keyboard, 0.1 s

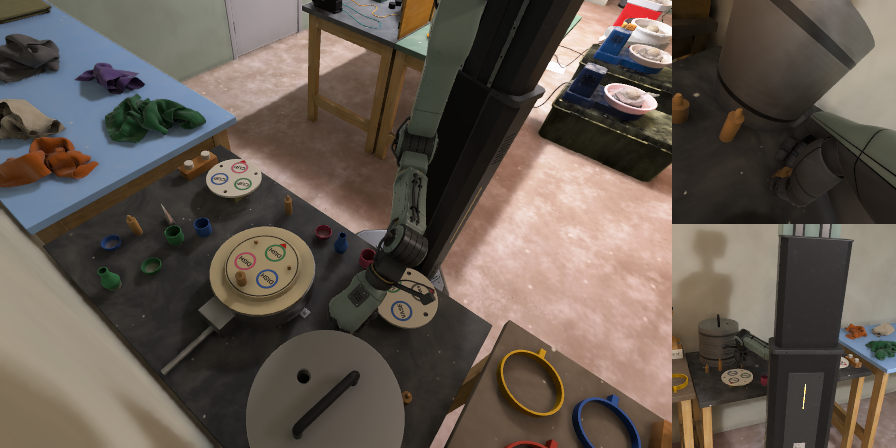R 94 784 312, 0 100 0, -81 0 -59, 26, tips 20 35 149, 30 80 150, 8 80 150, -13 49 79. Base. Camera 816, 6 78 63, 100 -8 0

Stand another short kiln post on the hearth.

> x6 index 0 -2 0 middle 0 -2 0
